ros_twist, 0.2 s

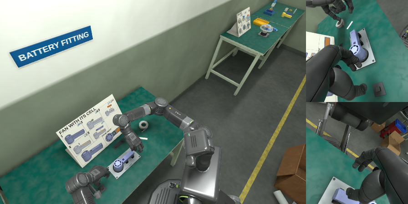R 420 -74 146, -1 -2 -100, -92 39 0, 45, tips 15 16 124, 24 76 126, 6 77 125, -10 40 66, -21 39 59. L 515 176 140, 0 0 -100, 24 97 0, 37, tips 15 -21 125, 24 -73 126, 6 -73 125, -10 -40 66, -22 -39 60. Base. Camera 217 429 1177, 16 -65 -74, -94 -33 8

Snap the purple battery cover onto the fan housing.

right_twist: {linear: {x: -0.018, y: -0.018, z: 0.011}, angular: {x: 0.00, y: 0.00, z: 0.00}}
right_gripper: {position: 0.045}
right_thumb: {thumb_x: 0.000, thumb_y: 0.000, thumb_z: 0.000}
right_index: {index_x: 0.000, index_y: 0.000, index_z: 0.000}
right_middle: {middle_x: 0.000, middle_y: 0.000, middle_z: 0.000}
right_ring: {ring_x: 0.000, ring_y: 0.000, ring_z: 0.000}
right_little: {little_x: 0.000, little_y: 0.000, little_z: 0.000}
left_twist: {linear: {x: -0.002, y: -0.003, z: 0.001}, angular: {x: 0.00, y: 0.00, z: 0.00}}
left_gripper: {position: 0.036}
left_thumb: {thumb_x: 0.000, thumb_y: 0.000, thumb_z: 0.000}
left_index: {index_x: 0.000, index_y: 0.000, index_z: 0.000}
left_middle: {middle_x: 0.000, middle_y: 0.000, middle_z: 0.000}
left_ring: {ring_x: 0.000, ring_y: 0.000, ring_z: 0.000}
left_little: {little_x: 0.000, little_y: 0.000, little_z: 0.000}
cmd_vel: {linear: {x: 0.000, y: 0.000}, angular: {z: 0.00}}
